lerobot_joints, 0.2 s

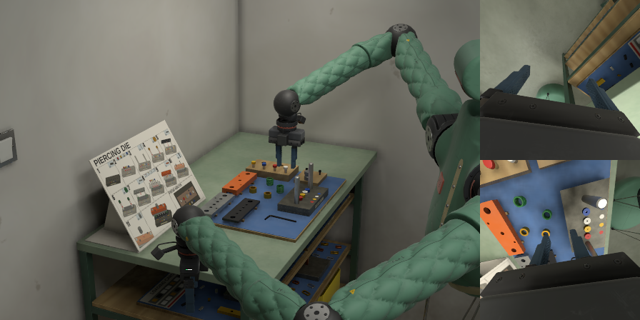R joints -4 110 -4 128 101 -72 -30, 536 -506 132, -1 0 -100, -91 42 1, 39. L joints 71 33 -75 95 74 -96 59, 815 90 -3, 0 0 -100, 0 -100 0, 110. Torso joints 585. Base. Camera 682 1642 960, 0 -94 -35, -100 0 0
{"right_j1.pos": -4.0, "right_j2.pos": 110.2, "right_j3.pos": -3.8, "right_j4.pos": 127.6, "right_j5.pos": 101.5, "right_j6.pos": -71.7, "right_j7.pos": -29.6, "right_grip.pos": 35, "left_j1.pos": 71.0, "left_j2.pos": 32.5, "left_j3.pos": -74.6, "left_j4.pos": 95.0, "left_j5.pos": 74.1, "left_j6.pos": -95.9, "left_j7.pos": 59.4, "left_grip.pos": 100, "t1.pos": 585.4, "forward.pos": 0.0, "left.pos": 0.0, "turn_left.pos": 0.0}

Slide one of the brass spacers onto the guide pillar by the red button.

{"right_j1.pos": -13.1, "right_j2.pos": 112.2, "right_j3.pos": 2.5, "right_j4.pos": 125.1, "right_j5.pos": 101.5, "right_j6.pos": -68.4, "right_j7.pos": -29.4, "right_grip.pos": 35, "left_j1.pos": 70.9, "left_j2.pos": 32.6, "left_j3.pos": -74.6, "left_j4.pos": 95.0, "left_j5.pos": 74.2, "left_j6.pos": -95.8, "left_j7.pos": 59.3, "left_grip.pos": 100, "t1.pos": 585.2, "forward.pos": -0.1, "left.pos": -0.1, "turn_left.pos": 0.0}
